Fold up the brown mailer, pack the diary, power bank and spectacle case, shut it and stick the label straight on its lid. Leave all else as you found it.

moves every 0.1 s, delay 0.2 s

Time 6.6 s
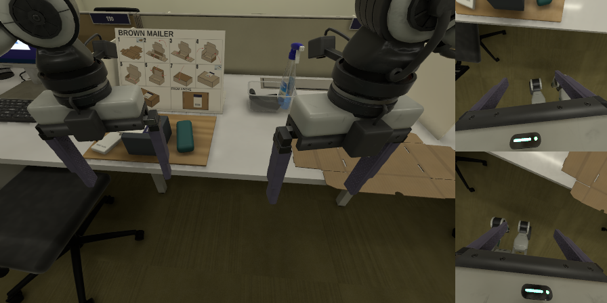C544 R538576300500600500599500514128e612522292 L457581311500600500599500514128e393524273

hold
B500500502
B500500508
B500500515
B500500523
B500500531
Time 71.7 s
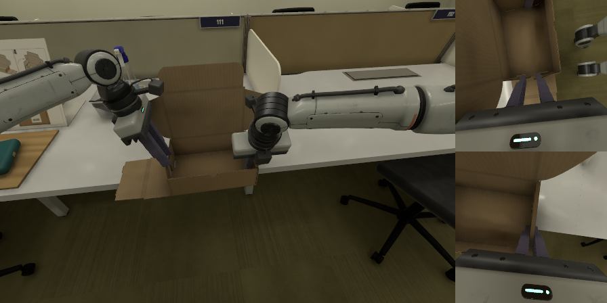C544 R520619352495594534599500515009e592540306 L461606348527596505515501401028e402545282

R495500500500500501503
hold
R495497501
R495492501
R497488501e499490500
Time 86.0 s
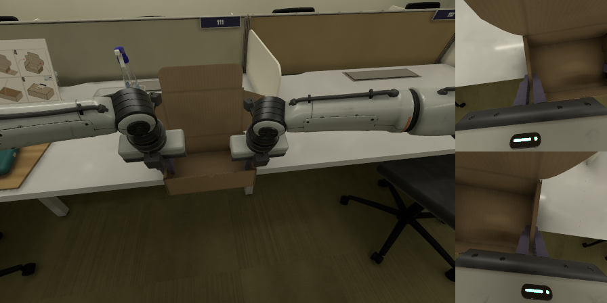C544 R518621352494594534599500515009e592540306 L462614343495594533599500515009e402538282

L501526500
L501530500
L501532499
L501528499
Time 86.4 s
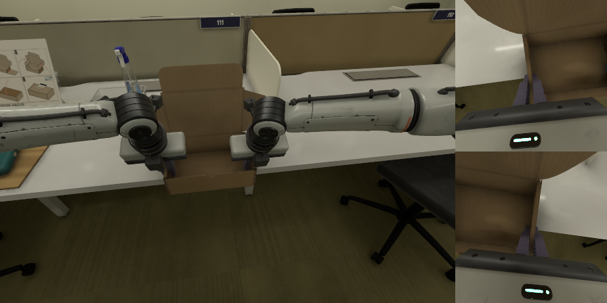C544 R518620352495593535599500514009e592540307 L462617344494594534599501515010e403539283

hold
L501512499
L500505499
L501502499
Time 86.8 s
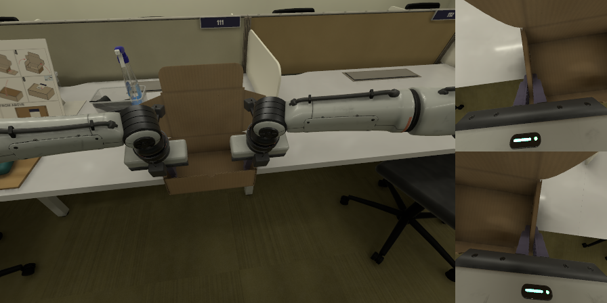C544 R518621352495593535599500514009e592540307 L462621344495594534599500515010e403541283

L501501499
hold
hold
R500491498500500500500 L501490497500500500495
R501482494 L503480493
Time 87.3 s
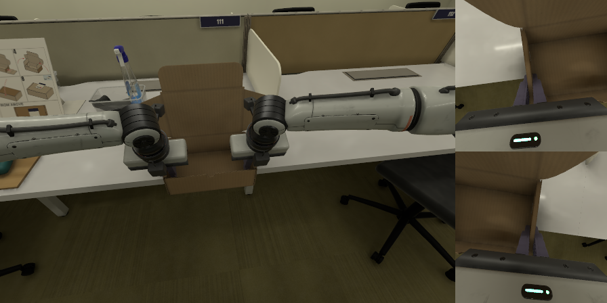C544 R519620352495594534599500515009e592540306 L462620344495594534599500515009e403541282

R503482486 L504482486e497488498
R505491477 L506492477e496492497
R507497467 L508498467e492497495
R508499459500500500500 L510500459499500499500e493499495
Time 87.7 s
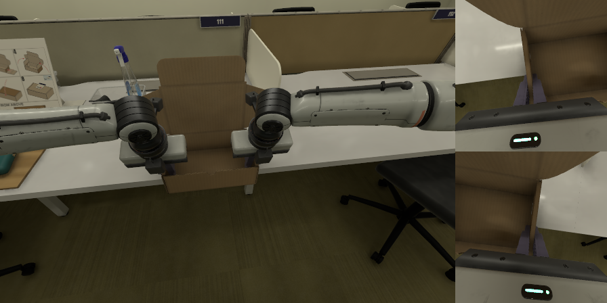C544 R520616347495594535599500514009e595538304 L463616339495594534599500515009e401538281

R509499455e515498492 L511499455e495496497
R509500457e512499493 L510500457e499499499
R505499473e508499496 L507499474
Re502500499 L503501490
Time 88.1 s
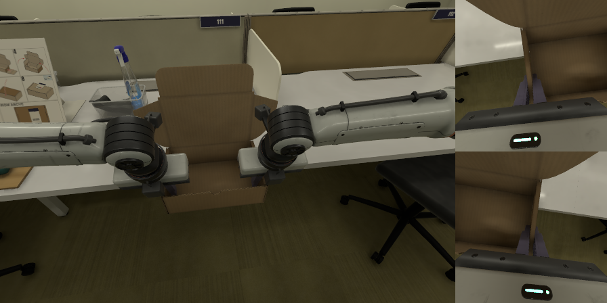C544 R524615330495594535599500514009e602536301 L467614321495594534599500515009e399536280

hold
hold
R499499500 L501499501
R499496500e500497500 L501496501e500496500
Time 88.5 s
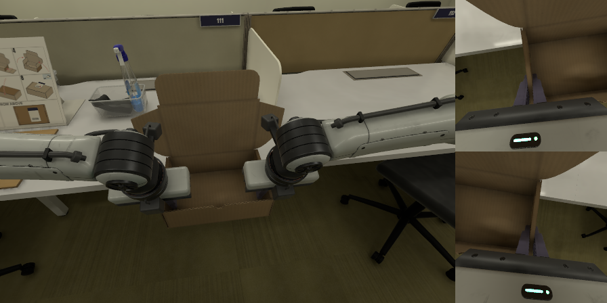C544 R525614325495594534599500514009e602535301 L468613317495594533599500515009e399536280

R499490500e500491500 L501490501e500490500
R499483500e500484500 L501483500e500484500
R499478500e500479500 L501478500e499480499
R499476500e500479500 L501476500e499480499
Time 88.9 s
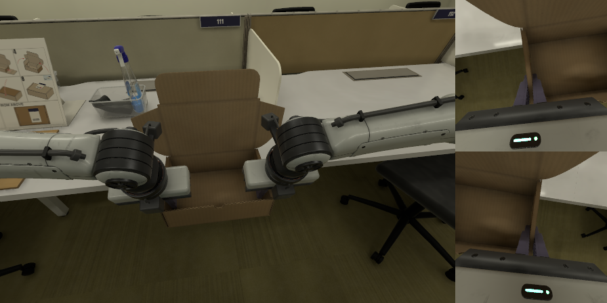C544 R525613325495594534599500514009e602534301 L468613317495594533599500515009e399535280

R499477500e500479500 L500476501e499479499
R499478501e500479500 L501478501e500479500
R499480501e500480500 L501480501e499481500
R499480500e500480500 L501480500500500499500e500480500
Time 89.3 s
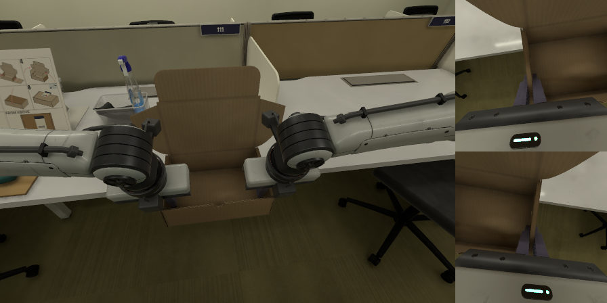C544 R525612325495594534599500514009e602533301 L468612317495594533599500514009e399534280

R499479500e500479500 L501480500e500480500
R499480500e500479500 L501480500e500479500
R499480501e500480500 L501480500e500480500
R499480501e500480500 L501480500e499481500
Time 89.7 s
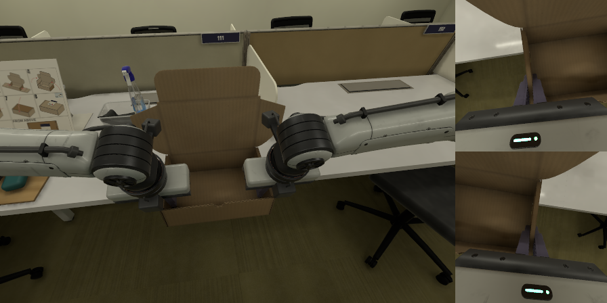C544 R525612325495594534599500514009e602533301 L468612317495594533599500515009e399534280

R499478500e500479500 L501478500e498479500
R499478500e500478500 L501478500e500478500
R499482500e499480500 L501481500e499481500
R499488500e499485501 L501487501e500485500
